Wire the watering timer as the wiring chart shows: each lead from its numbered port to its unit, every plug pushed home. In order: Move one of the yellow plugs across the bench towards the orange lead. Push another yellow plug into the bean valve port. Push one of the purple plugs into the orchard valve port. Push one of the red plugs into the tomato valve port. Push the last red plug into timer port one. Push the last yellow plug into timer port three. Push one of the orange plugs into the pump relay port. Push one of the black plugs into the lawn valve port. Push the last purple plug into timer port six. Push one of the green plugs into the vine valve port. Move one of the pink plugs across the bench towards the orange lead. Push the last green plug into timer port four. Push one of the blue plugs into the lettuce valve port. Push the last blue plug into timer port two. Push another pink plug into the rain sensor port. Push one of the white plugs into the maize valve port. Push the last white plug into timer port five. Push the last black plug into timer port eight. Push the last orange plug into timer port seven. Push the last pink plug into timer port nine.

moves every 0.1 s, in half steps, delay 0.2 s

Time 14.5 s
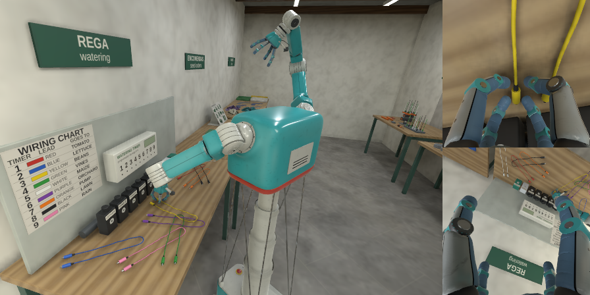C521 R552489569440577523449485416126t500427623i572500623m500572623r428500623e613503594 L418689517479597513519517403026t500521623i518500623m500482623r482500623e444608447

R500498500 L502504501t500496501i494500500m500506500r506500500
L502506501t500496500i494500499m500506499r506500499
Lt500496500i494500499m500501499r501500499
Lt500496500i496500500
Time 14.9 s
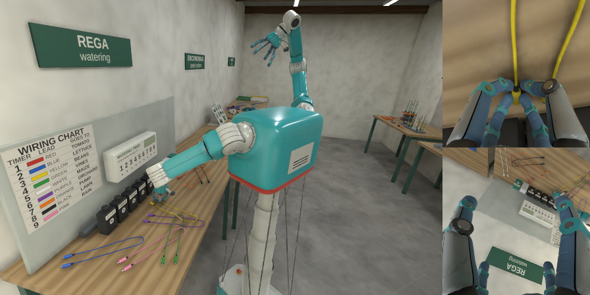C521 R552489569440577523449485416126t500427623i572500623m500572623r428500623e613503594 L418690517479597513519517403015t500515623i512500623m500486624r486500624e444608447

Lt500496500i500500499
L501504498500498500500t500497498i493500496m500508496r509500496
Lt500488493i480500487m500522488r522500488
Lt500483489i473500481m500529481r529500481
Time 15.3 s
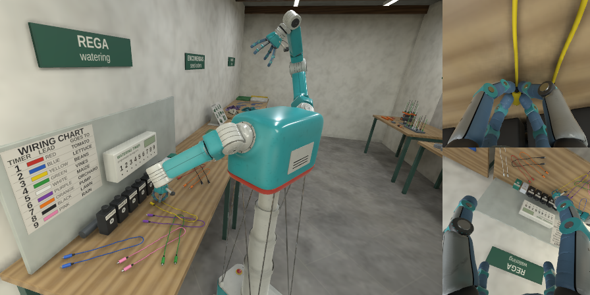C521 R552489569440577523449485416126t500427623i572500623m500572623r428500623e613503594 L418690517479597513519517403013t500512623i511500623m500486623r485500623e444608447

Lt500483489i473500481r530500480
Lt500483489i473500480m500530479r530500479
Lm500531478r531500478
Lt500482488i472500478m500531476r532500476
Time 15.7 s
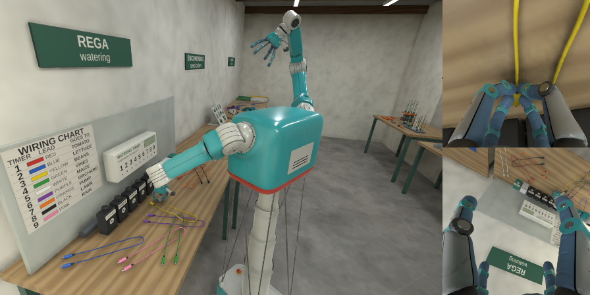C521 R552489569440577523449485416126t500427623i572500623m500572623r428500623e613503594 L418690518479597513520517403010t500510621i508500621m500487623r486500623e444608447

Lm500532475r533500475
L501500498t500482487i472500477m500533474r534500474
L503482499
L511460502
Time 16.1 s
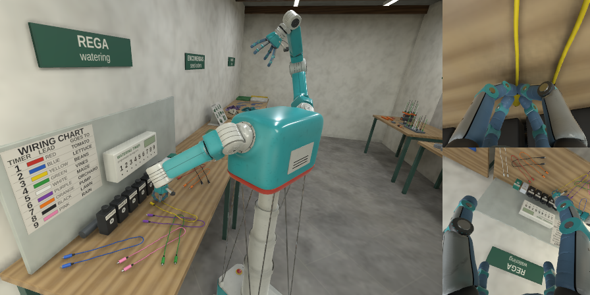C521 R552489569440577523449485416126t500427623i572500623m500572623r428500623e613503594 L419690517479597513520517403007t500508620i507500621m500487623r486500623e444608447

L531438511500502500500t500486490i474500480m500531477r532500477
L558432517500508500500t500490494i480500486m500525483r526500483
L580444524500522500500
L597466528499534497500
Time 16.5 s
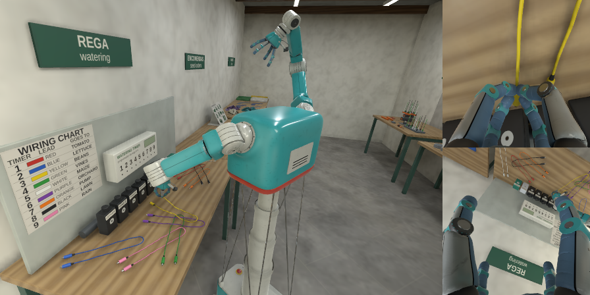C521 R552489569440577523449485416126t500427623i572500623m500572623r428500623e613503594 L427678520480597514515517403008t500508620i507500621m500487623r486500624e442604445

L600486530499546497500
L597498530498552499500
L596504529500554500500
L597508528501552498500
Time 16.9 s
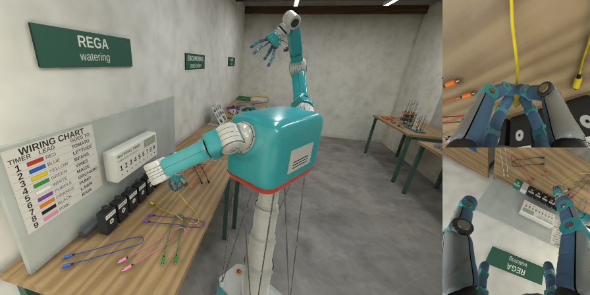C521 R552489569440577523449485416126t500427623i572500623m500572623r428500623e613503594 L446676526485597518486516402008t500508620i507500621m500487623r486500624e443605449

L597516528503546499500
L594524528503538499500
L583534523502524501500e526528541
L566542519500510500500
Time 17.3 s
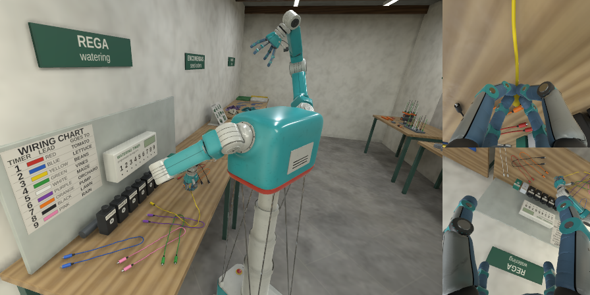C521 R552489569440577523448485416126t500427623i572500623m500572623r428500623e613503594 L469681534494597523452517414008t500508620i507500621m500487623r486500624e447610456

L540542512
L521536504
L507520500
hold
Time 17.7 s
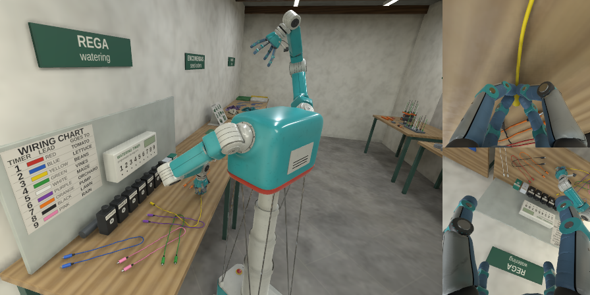C521 R552489569440577523448485416126t500427623i572500623m500572623r428500623e613503594 L476689536494597523450517415008t500508620i507500621m500487623r486500624e452616461

Lt500488493i478500484m500527482r528500482
Lt500486491i475500481m500530479r531500478
Lt500486490i475500480m500530478r531500477
Lt500494495i485500488m500521486r522500485
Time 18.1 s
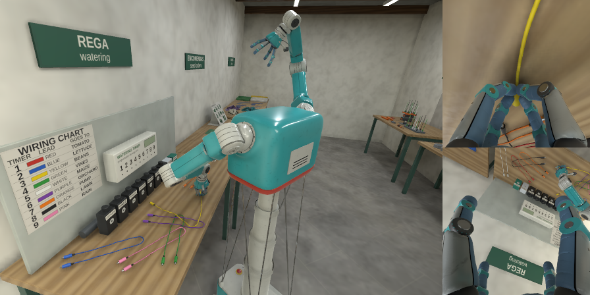C521 R552489569440577523449485416126t500427623i572500623m500572623r428500623e613503594 L477690536494597523450517415008t500508620i507500621m500487623r486500624e452616461

L498496499t500510501i506500499m500499496r501500496
L498494499t500517503i522500502m500484500r485500500
L498488499t500523504i525500502m500481500r482500500
L495472497502500501500i521500502m500482501r483500501
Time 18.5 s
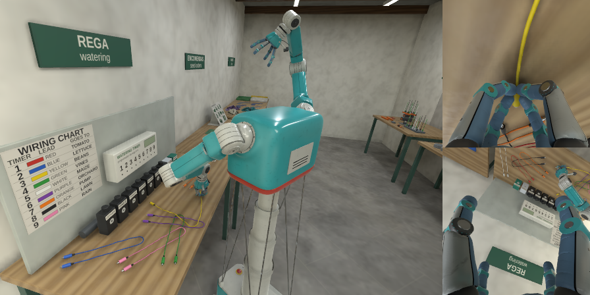C521 R552489569440577523448485416126t500427623i572500623m500572623r428500623e613503594 L476690536494597523450517415026t500520622i517500622m500481622r480500622e452616461

L487454494t500508501i510500501m500491501r492500501
L463444483500498500500t500502500m500497500r497500500
L438442471498494499500
L414450460498484499500
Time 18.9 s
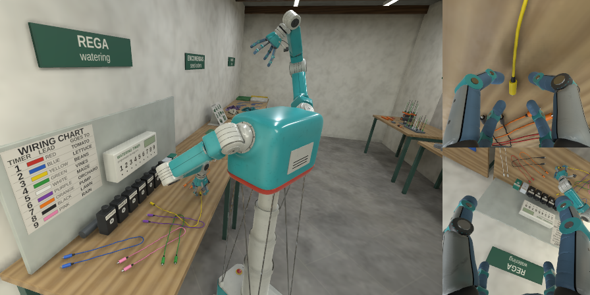C521 R552489569440577523449485416126t500427623i572500623m500572623r428500623e613503594 L473682534494597523451517415050t500531623i531500623m500468623r468500623e448612458

L399462453498474499500
L396476451498464499500
L398484455498458499500
L400492456500454500500r501500500
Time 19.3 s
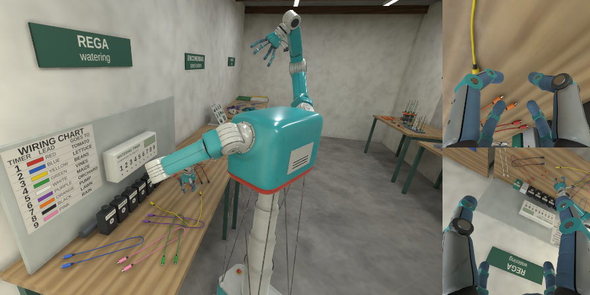C521 R552489569440577523449485416126t500427623i572500623m500572623r428500623e613503594 L452674525490597521467517407049t500531623i532500623m500469623r468500623e441603446

L400494456500454500500
L401498454499458502500e494480470
L404504456501462503500e495482475
L415510461502470501500
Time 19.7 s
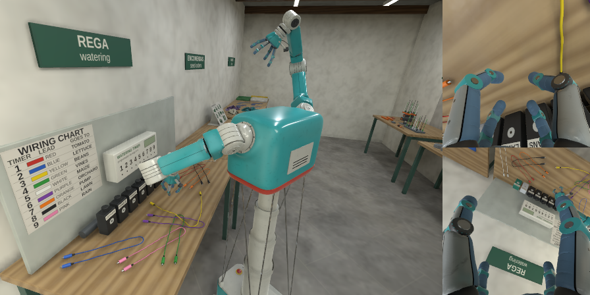C521 R552489569440577523449485416126t500427623i572500623m500572623r428500623e613503594 L428673514483597516502516401049t500531623i532500623m500469623r469500623e440599438

L431514467502480501500
L450518477502490501500
L469522485500496500500
L487516494
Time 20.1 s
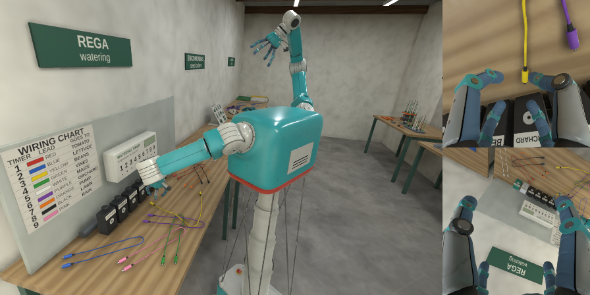C521 R552489569440577523448485416126t500427623i572500623m500572623r428500623e613503594 L415677508481597514515517403049t500531623i532500623m500469623r469500623e440598435

L497504498
hold
hold
L504506498499500502500t500495500i495500500m500504500r505500500
L504526498501498503500
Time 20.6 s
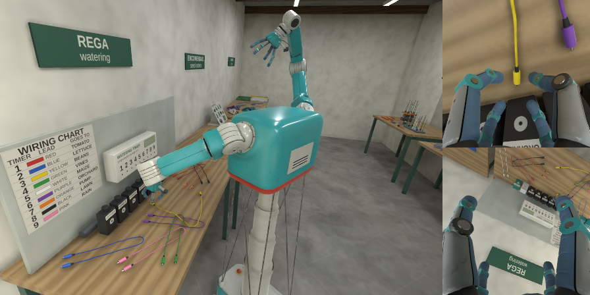C521 R552489569440577523448485416126t500427623i572500623m500572623r428500623e613503594 L413679507481597514515517403049t500531623i532500623m500469623r469500623e440599436

L504538498t500495500i495500500m500504500r505500500
L502536497t500495500i494500500m500504500r505500500
L502528497t500495500i495500500m500504500r505500500
L502518497499500502500t500495500i494500500m500504500r505500500
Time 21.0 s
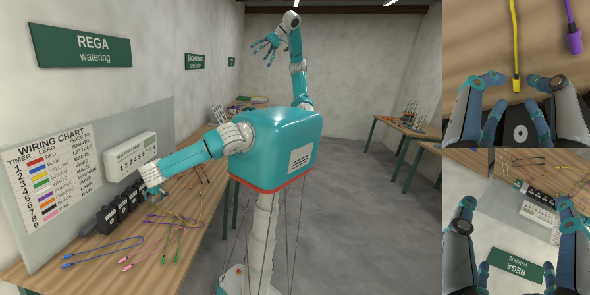C521 R552489569440577523449485416126t500427623i572500623m500572623r428500623e613503594 L413686507480597514516518403040t500526623i527500623m500472623r474500623e442603437

L501508498t500495500i494500500m500504500r505500500
L502504501t500495500i494500500m500504500r505500500
L502504501t500495500i495500500m500504500r505500500
L500504500t500496500i495500500m500504500r505500500
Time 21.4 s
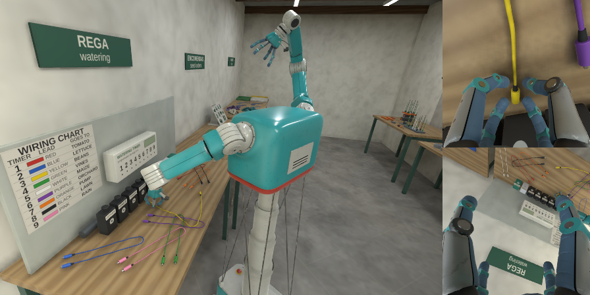C521 R552489569440577523449485416126t500427623i572500623m500572623r428500623e613503594 L413689506479597514516517403029t500519623i520500623m500477623r480500623e443605438

L500504500t500496500i495500500m500504500r505500500
L500506500t500496501i496500500m500504500r505500500
Lt500497501i496500500m500504500r505500500
L501504498t500501501i501500501m500504500r501500500
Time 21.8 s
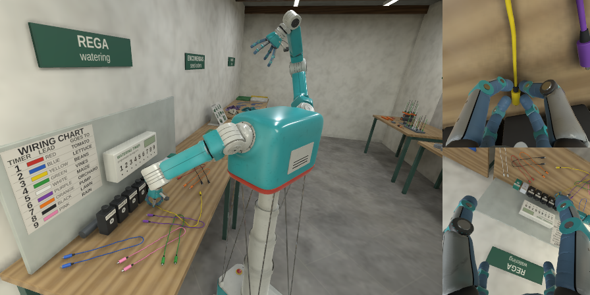C521 R552489569440577523449485416126t500427623i572500623m500572623r428500623e613503594 L413690507479597514516517403018t500513622i513500623m500481623r485500623e443605438

Lt500503500m500505500
Lt500496498i493500497m500506497r509500496
Lt500487493i481500489m500519489r522500487
Lt500479487i471500479m500529479r532500477
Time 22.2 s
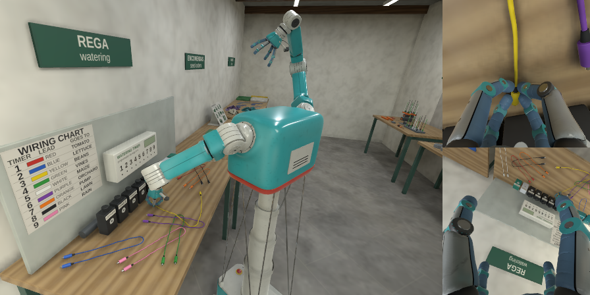C521 R552489569440577523449485416126t500427623i572500623m500572623r428500623e613503594 L413690507479597514516517403014t500512622i512500623m500484623r486500624e443605438

Lt500478485i469500476m500532476r533500474
hold
hold
L501486498t500483488
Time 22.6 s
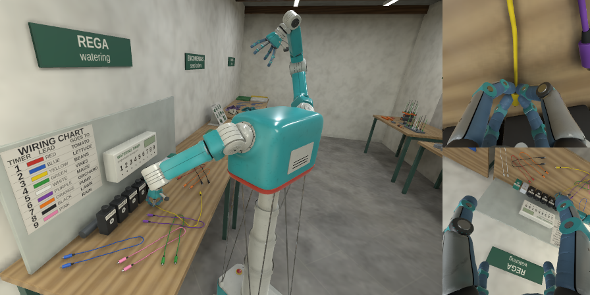C521 R552489569440577523449485416126t500427623i572500623m500572623r428500623e613503594 L413690507479597514516518403009t500507621i510500622m500484623r488500623e443605438

L501466503i473500478
L505440515500498500500t500485489i475500481m500529479r530500477
L514426526500496500500t500489493i480500487m500523485r525500483
L541434539499486497500
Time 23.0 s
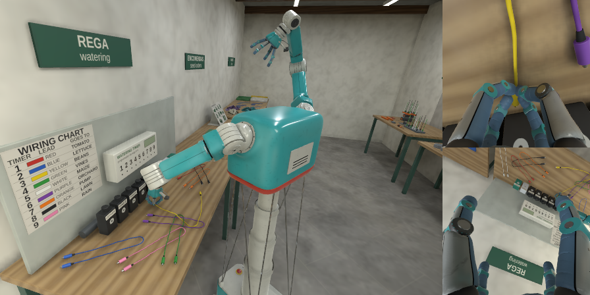C521 R551489569440577523448485416126t500427623i572500623m500572623r428500623e613503594 L414686507479597514516517403008t500506620i508500621m500485623r488500623e441602437

L564454549499472497500
L570474558499462497500
L555488565498458499500
L514500569498466499500
